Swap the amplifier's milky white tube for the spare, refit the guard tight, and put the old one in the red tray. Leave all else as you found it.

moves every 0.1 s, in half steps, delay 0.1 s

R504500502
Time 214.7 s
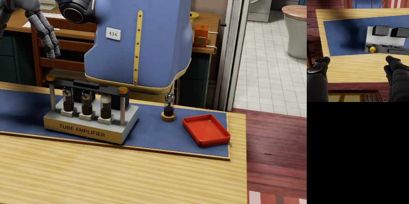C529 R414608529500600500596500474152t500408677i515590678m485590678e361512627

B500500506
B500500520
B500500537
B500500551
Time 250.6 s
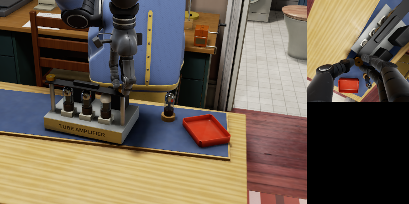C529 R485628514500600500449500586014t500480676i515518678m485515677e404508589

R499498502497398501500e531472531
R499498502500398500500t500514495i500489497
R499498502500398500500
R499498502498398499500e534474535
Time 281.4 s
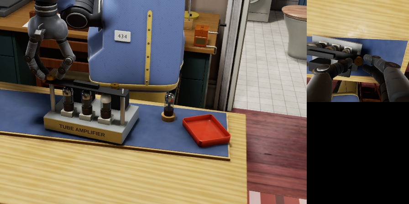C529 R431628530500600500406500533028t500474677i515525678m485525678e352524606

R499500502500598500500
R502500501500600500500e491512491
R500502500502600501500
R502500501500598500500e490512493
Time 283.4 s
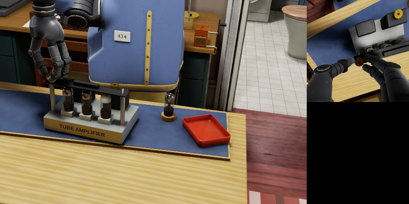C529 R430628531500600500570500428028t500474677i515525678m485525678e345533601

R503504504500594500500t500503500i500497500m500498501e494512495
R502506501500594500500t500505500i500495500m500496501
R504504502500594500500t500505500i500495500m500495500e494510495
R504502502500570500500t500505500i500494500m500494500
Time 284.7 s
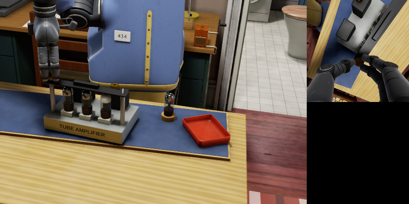C529 R430629531500600500538500408014t500482676i515520678m485517677e347530602

R502500501498402499500e505486512
R502500501498402499500t500513495i500488496
R503498504500404500500
R503500504499408502500
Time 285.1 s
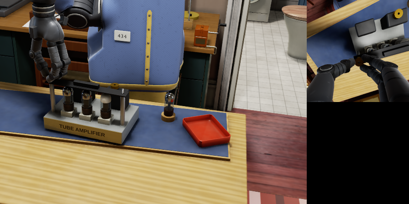C529 R430629530500600500590500456014t500482676i515519678m485517677e348528604

R503500504499410502500
R503498504500406500500
R503500504500404500500e505492507
R503500504500404500500
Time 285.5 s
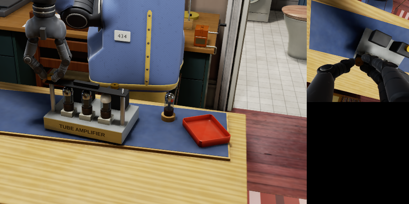C529 R430629530500600500595500532014t500482676i515519678m485516677e349527605

R503500504500402500500e511486510
R503500504500402500500
R502500505499402502500e510484512
R502500505499404502500
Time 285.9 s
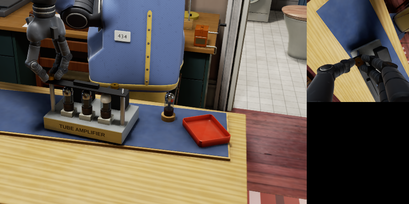C529 R430629529500600500557500582014t500481676i515518678m485516677e352524606

R502500505500404500500e512484513
R502500505500404500500
R502500505500402500500e511484514
R500500504500402500500
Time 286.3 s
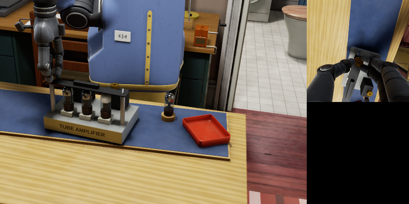C529 R431629530500600500489500599014t500481676i515518678m485516677e355520608

R500500504500402500500e511482514
R500500504500404500500
R500500504498404499500e513482515
R500500504498402499500
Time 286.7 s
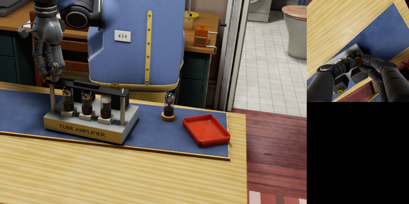C529 R431629530500600500425500567014t500481676i515518678m485516677e357517611

R500500504499402502500
R501500503499404502500e518482513
R501500503500404500500
R500500504500402500500e515482519
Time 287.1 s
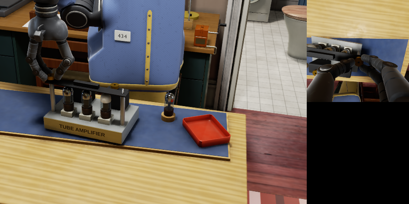C529 R431628530500600500400500500014t500481676i515518678m485516677e361513613

R501500503498402499500
R501500503498404499500t500508497i500494498m500496499e516482517
R501498503500404500500t500501500i500499500m500499500
R501498503500412500500t500499500i500501500m500501500
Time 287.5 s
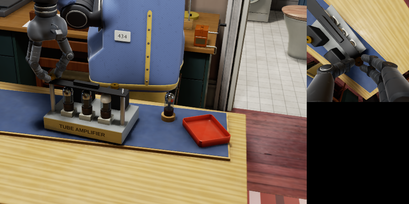C529 R431628531500600500425500434014t500481676i515519678m485516677e365509617

R501498503500448500500t500497500i500502500m500502500
Rt500496499i500503499m500504499
R504500502500498500500t500495500i500505500m500506500
Ri500505500m500507500
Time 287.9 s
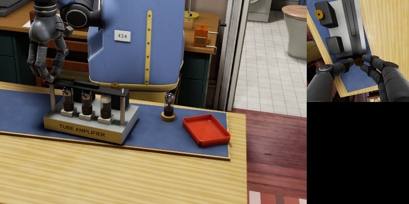C529 R430628531500600500450500413021t500477676i515522678m485519677e366508618

Ri500503500m500505501
R503500504499510502500i500501500
R504500502499548502500e451546469
R504500500500586500500e410594435
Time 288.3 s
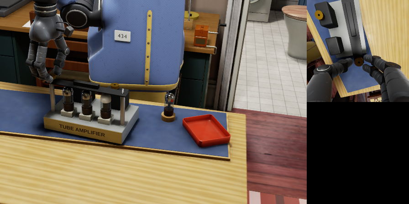C529 R431628531499600500444500417028t500474677i515525678m485525678e362512615

R499504497500600500500e414598430
R499502497500600500500
R505498503502598501500
R507498504502598501500
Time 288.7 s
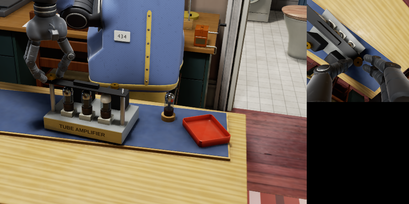C529 R431628530500600500403500475028t500474677i515525678m485525678e350526605

R504500500500596500500e493512492
R499504497500592500500e501498503
R500502500500590500500
R502500501500592500500e497506496
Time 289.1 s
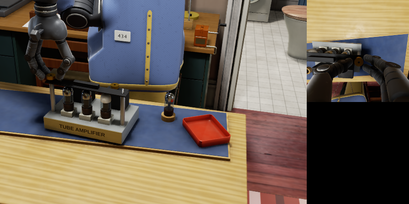C529 R431628530500600500410500544028t500474677i515525678m485525678e349527603

R500500500502594501500
R499500502502596501500
R501500503500598500500e491512496
R499502502499596502500
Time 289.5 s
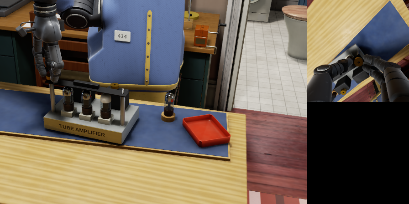C529 R431628530500600500460500592028t500474677i515525678m485525678e348530602

R501500503499596502500
R501500503500596500500e492512494
R499500502500596500500
R501500503500598500500e493510496
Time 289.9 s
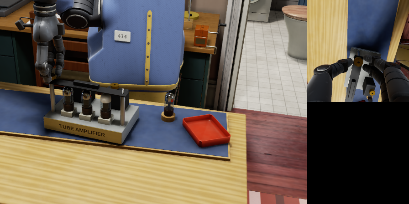C529 R430628530500600500531500595028t500474677i515525678m485525678e346533600

R501502503502598501500
R501502503502596501500e493510496
R501500503500596500500
R502498505500594500500e490510497
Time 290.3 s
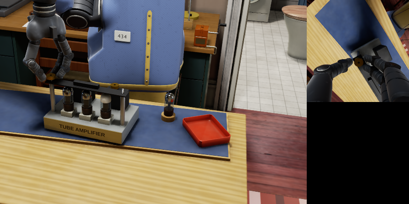C529 R430628530500600500590500543028t500474677i515525678m485525678e345535599

R502500505500590500500e499494506
R503502504500588500500e507480517
R503500504500588500500
R503500504500590500500e495502502
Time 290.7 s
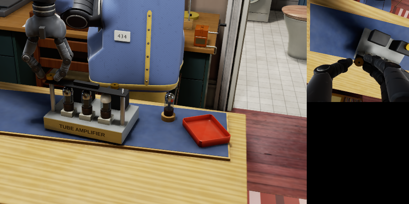C529 R430628530500600500599500486028t500474677i515525678m485525678e345534600

R501502503500594500500
R503502504500596500500e493510496
R504502504500596500500
R504502504500596500500t500503500i500498500m500498500e495508497
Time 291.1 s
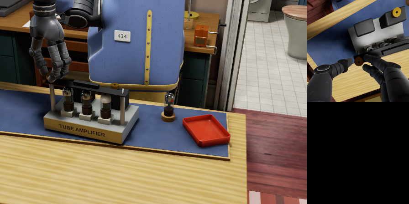C529 R430628531500600500559500419028t500474677i515525678m485525678e344536599

R504502504500594500500t500505500i500495500m500495500e505484512
R504502504500592500500t500505500e509482513
R505502503500576500500t500505500i500495500m500495500
R502504501501542498500t500504500i500495500m500495500
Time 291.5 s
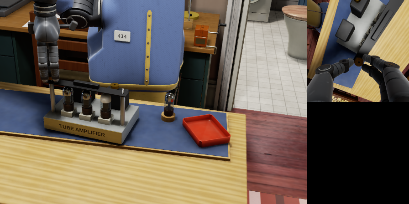C529 R431628531500600500498500400019t500479677i515521678m485521678e345534599

Rt500502499i500499499m500499499
Rt500508497i500496498m500496498
Rt500513495i500492497m500492497
R501500503499484502500t500514494i500490497m500491497e504492506
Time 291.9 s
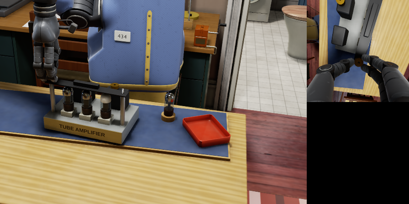C529 R431629531500600500492500400016t500481676i515519677m485519677e345535599

R502500501499446502500t500514494i500490497m500490497
R500500500500416500500i500490497e504486511
R500500500500404500500
R500500500498402499500e503488513
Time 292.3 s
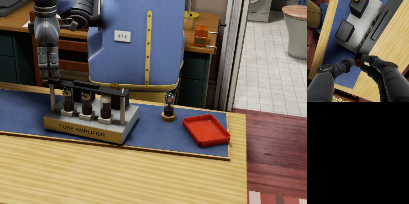C529 R430629531500600500534500406014t500481676i515519677m485518677e346532601

R500498500498400499500
R502498501500402500500e505488512
R502500501499404502500
R502498501499402502500e508484511
